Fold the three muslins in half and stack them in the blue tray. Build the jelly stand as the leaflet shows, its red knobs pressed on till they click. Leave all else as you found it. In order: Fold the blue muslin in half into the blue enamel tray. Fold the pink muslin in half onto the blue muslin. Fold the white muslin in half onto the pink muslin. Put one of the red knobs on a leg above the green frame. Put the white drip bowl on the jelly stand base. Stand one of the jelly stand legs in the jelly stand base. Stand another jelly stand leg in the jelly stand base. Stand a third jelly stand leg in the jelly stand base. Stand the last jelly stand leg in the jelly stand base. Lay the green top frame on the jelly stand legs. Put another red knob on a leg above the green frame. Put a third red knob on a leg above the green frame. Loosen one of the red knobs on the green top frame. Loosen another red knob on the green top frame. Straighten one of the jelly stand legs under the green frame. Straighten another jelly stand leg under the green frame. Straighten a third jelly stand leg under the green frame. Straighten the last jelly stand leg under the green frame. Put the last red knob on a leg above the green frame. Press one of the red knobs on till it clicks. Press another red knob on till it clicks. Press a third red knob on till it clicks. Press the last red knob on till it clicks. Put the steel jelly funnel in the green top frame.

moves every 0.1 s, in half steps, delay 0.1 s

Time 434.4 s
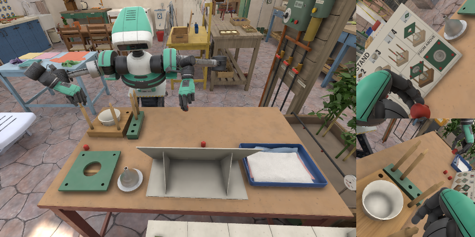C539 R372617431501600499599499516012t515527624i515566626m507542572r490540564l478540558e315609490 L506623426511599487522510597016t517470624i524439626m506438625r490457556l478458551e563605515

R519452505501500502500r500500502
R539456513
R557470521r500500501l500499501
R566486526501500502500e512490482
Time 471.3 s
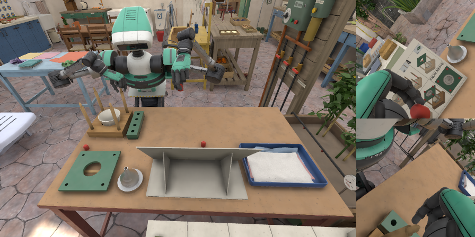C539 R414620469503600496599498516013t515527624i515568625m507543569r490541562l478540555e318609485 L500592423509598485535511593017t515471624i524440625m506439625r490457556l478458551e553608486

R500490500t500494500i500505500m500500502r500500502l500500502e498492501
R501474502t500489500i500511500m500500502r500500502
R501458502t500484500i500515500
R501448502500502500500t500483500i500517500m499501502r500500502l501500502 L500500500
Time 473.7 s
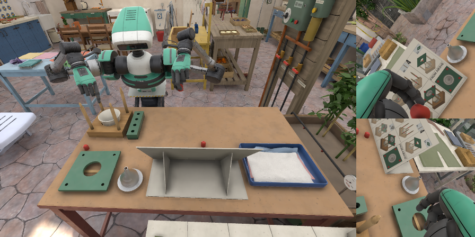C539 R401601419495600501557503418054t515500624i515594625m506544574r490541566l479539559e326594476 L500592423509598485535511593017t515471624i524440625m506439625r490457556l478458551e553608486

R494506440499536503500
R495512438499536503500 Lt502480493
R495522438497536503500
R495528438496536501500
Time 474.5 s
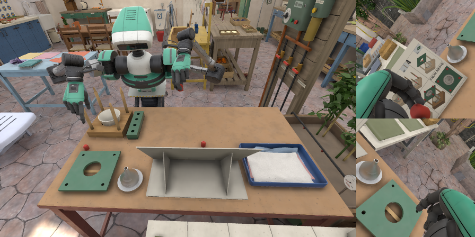C539 R398610394493600502510503401054t515500624i515594625m506544574r490541566l479539559e338594466 L500592423509598485535511593017t516471624i524440625m506439625r490457556l478458551e553608486

R500530455498524501500
R500522468498518501500
R499514481498512501500
R499506492
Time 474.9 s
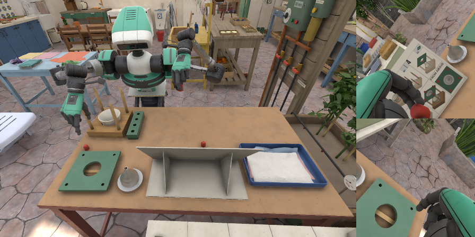C539 R398616385493600503495502400054t515500624i515594625m506544574r490541566l479539559e343594463 L500592423509598485535511593017t516471624i524440625m506439625r490457556l478458551e553608486

hold
hold
hold
Rt500499500i500501500m500500501
Rt500497500i502504500m500501511
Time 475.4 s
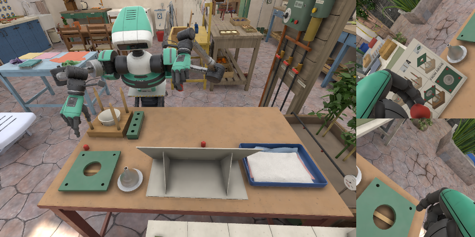C539 R398616385493600503493502400055t515499624i515594625m506544575r490541566l479539559e343594463 L500592423509598485535511593017t516471624i524440625m506439625r490457556l478458551e553608486

Rt500493500i505508500m499514534
Rt501491499i507509499m499536546
Rt501492499i507507499m501557536
Ri504503499m501541516
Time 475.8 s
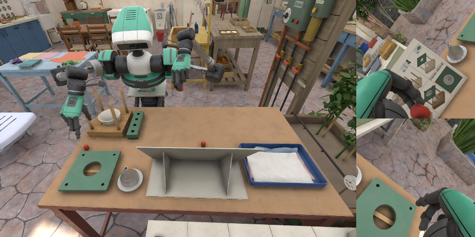C539 R398616385493600503493502400086t515490624i522603625m505578623r490541566l479539559e343594463 L500592423509598485535511593017t516471624i524440625m506439625r490457556l478458551e553608486

R500500500m501528502
hold
hold
Re499486503
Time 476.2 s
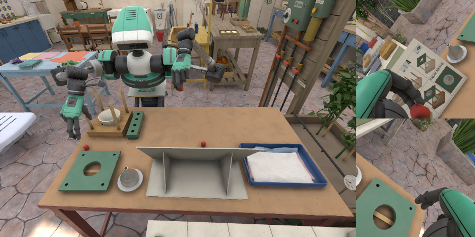C539 R398616385493600503493502400096t515488623i524606624m506606626r490541566l479539559e343594463 L500592423509598485535511593017t516471624i524440625m506439625r490457556l478458551e553608486

Re495464510
Re495450515
R500496500e496442519
Re502442521
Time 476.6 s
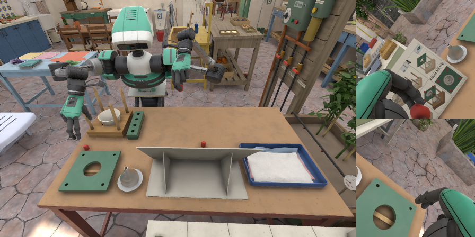C539 R398617385493600503493502400096t515488623i524606624m506606625r490541566l479539559e342586466 L500592423509598485535511593017t516471624i524440625m506439625r490457556l478458551e553608486

R500494500e504440522
Re508446521
Re512446521
Re515446522
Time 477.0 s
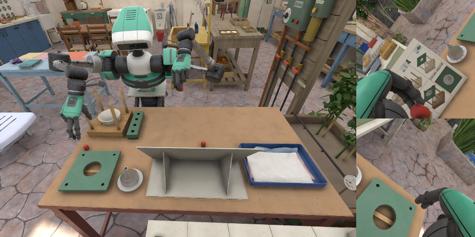C539 R398616385493600503494502400096t515488623i524606624m506606625r490541566l479539559e344574470 L500592423509598485535511593017t516471624i524440625m506439625r490457556l478458551e553608486

Re519446523
R501496502498500501500e519454521
Re513474512
hold
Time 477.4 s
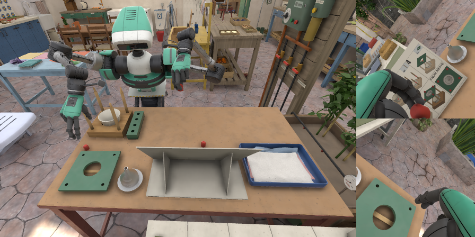C539 R398616385493600502493502400096t515488623i524606624m506606625r490541566l479539559e347567473 L500592423509598485535511593017t516471624i524440625m506439625r490457556l478458551e553608486

hold
hold
hold
R500516500t500502501i500493501m500497500
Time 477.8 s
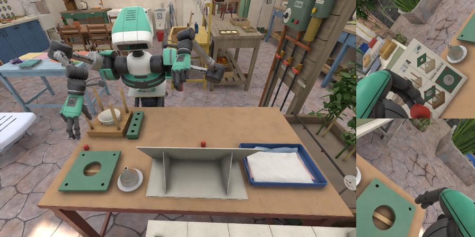C539 R398616385493600502493502400096t515488623i524606624m506606625r490541566l479539559e347566473 L500592423509598485535511593017t516471624i524440625m506439625r490457556l478458551e553608486

R499536498t500508501i500491501m500492500
R499562498t500511501i500492501m500489500
R499576498t500506501i500495500m500495500e496518489
R502586499m500496500e496526484
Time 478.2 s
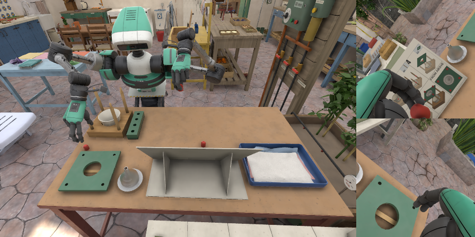C539 R398627384493600503493502400084t515497625i524596625m506596625r490541566l479539559e346569471 L500592423509598485535511593017t516471624i524440625m506439625r490457556l478458551e553608486

R502586499e491538482
R500588500t499500499
R499582498
R501568497t500503501i500498501m500498500r500500499
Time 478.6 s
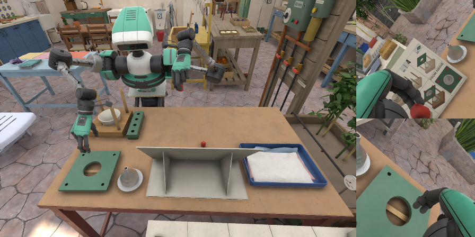C539 R398644384493600503493502400082t515498625i524594625m506595625r490541566l479539559e345576468 L500592423509598485535511593017t516471624i524440625m506439625r490457556l478458551e553608486

R502552499t500501500i500501500m501500500
R500526500497500499500t500501500i500499500m500499500e497518493
Rt500506500i500496500m500497500r500500498l500501499e495510498
Rt500512501i500493501m500494500r500500497l501500497
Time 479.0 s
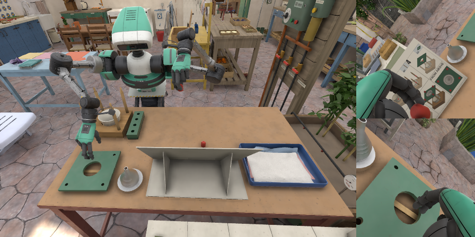C539 R399651384493600502493502400079t515499625i524593625m506594625r490541566l479539559e345579466 L500592423509598485535511593017t516471624i524440625m506439625r490457556l478458551e553608486

Rt500498499i500502500m500501500r500500501l500500501 Lt500480494m500510496
Rt500495499
R501504502t500489499i500509499m500508500l500500502
R501510502
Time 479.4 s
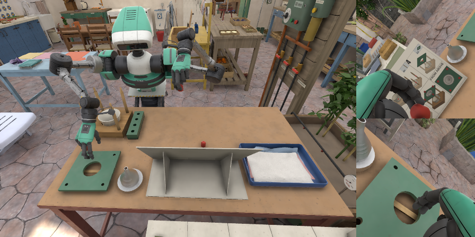C539 R399651384494600502493501400081t515499625i524595626m506595625r490541566l479539560e345580466 L500592423509598485535511593017t515471624i524440625m507438625r490457556l478458551e553608486

R500518504
R500526504
R498532505
R499534503
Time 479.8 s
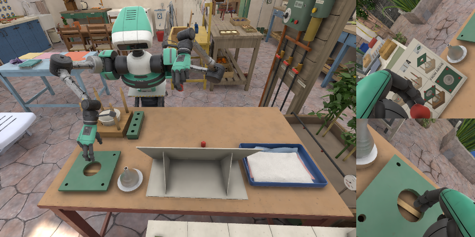C539 R399656384494600502493502400088t515495625i524598625m506598625r490541566l479539560e345581466 L500592423509598485535511593017t515471624i524440625m507438625r490457556l478458551e553608486

R501534502e495526491
R501534502e495532491 Lt502480494i499509497e500498500
R498532501
R499520498
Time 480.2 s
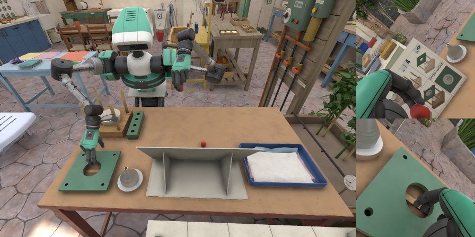C539 R399663384494600502493502400088t515495625i524598625m506598625r490541566l479539560e344587464 L500592423509598485535511593017t515471624i524440625m507438625r490457556l478458551e553608486

R501518502
hold
hold
hold
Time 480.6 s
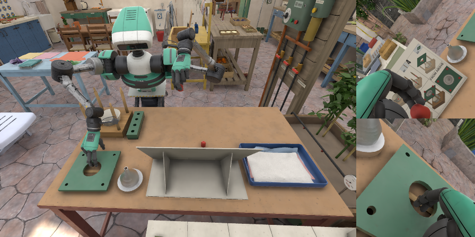C539 R399666385494600502493502400088t515495625i524598625m506598625r490541566l479539560e344588464 L500592423509598485535511593017t515471624i524440625m507438625r490457556l478458551e553608486

hold
Lt503480494i498508497
hold
Rt500505500i500494500m500495500
hold
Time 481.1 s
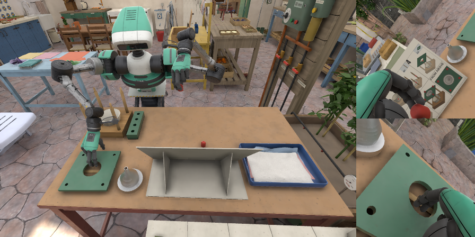C539 R399665385494600502493502400088t515495625i524598625m506598625r490541566l479539560e344588464 L500592423509598485535511593017t516471624i524440625m507439625r490457556l478458551e553608486

Ri500495500m500495500
Rt500504500i500494500m500495500
Rt500504500i500494500m500495500
Rt500504500i500494500m500495500
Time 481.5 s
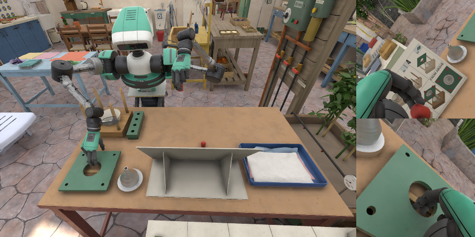C539 R399665385494600502493502400074t515501625i524589625m506591625r490541566l479539560e344588464 L500592423509598485535511593017t516471624i524440625m507439625r490457556l478458551e553608486

Rt500504500i500494500m500495500
Rt500504500i500495500m500495500
Rt500504500i500495500m500495500
Rt500504500i500500501m500495500
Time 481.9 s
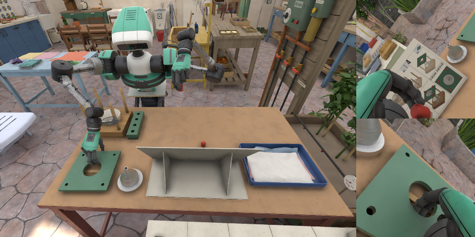C539 R399665385494600502493502400063t515506625i524584625m506585626r490541566l479539560e344588464 L500592423509598485535511593017t516471624i524440625m507439625r490457556l478458551e553608486

Rt500500499i500499500m500499500
Rt501516499i499492499m500493498r500500498l500500499
Rt502532495i499483497m500485496r500500497l501500497
Rt503543490i498478496m500479494
Rr500500497l501501497
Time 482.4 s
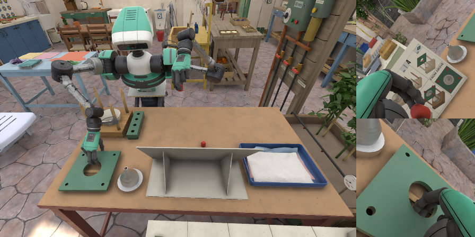C539 R399666385494600502493502400058t515509624i524582625m507583625r490541564l479539557e344588464 L500592423509598485535511593017t516471624i524440625m507439625r490457556l478458551e553608486

Rt504544489i498476496m499477495r500500497l501500497
Rm499477494
Rr500500497l500500498
hold
Rt504545488r500501497l500500498
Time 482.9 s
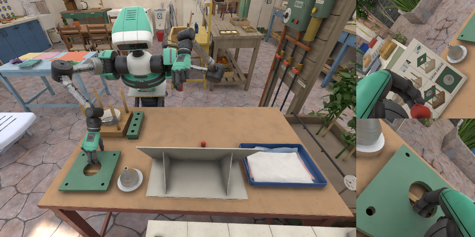C539 R399665385494600502493502400058t515509624i523581625m506582625r491541559l479539554e344588464 L500592423509598485535511593017t516471624i524440625m507439625r490457556l478458551e553608486

hold
Rr499501498l500501498
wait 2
R498492501r500501499l500501499
R498482501
R500470500
